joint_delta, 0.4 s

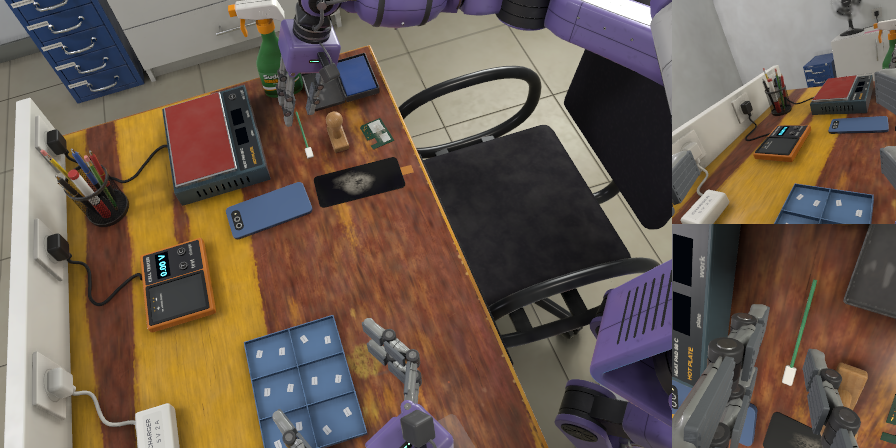R joints 117 47 -56 59 -99 83 -99, 829 -65 80, 23 22 -95, -67 -67 -32, 36. L joints -29 55 68 138 -60 14 -36, 470 396 241, 95 -31 -7, -31 -95 -5, 128. Torso joints 236. Camera 257 544 935, 37 -40 -84, -86 -50 -14

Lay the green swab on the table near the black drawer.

R548397446306490571424496
